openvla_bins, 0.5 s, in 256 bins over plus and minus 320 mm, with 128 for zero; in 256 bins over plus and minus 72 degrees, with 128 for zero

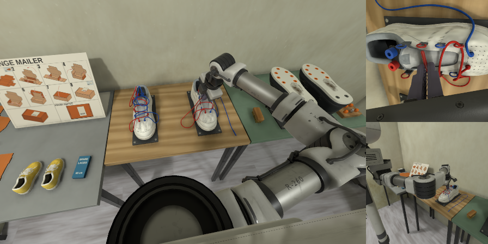R 97 -116 708, -13 28 95, 38 90 -21, 4. Base. Head -9 54. Camera 618, 0 -59 -80

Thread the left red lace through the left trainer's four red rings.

133 126 131 128 133 133 1 128 128 128 128 128
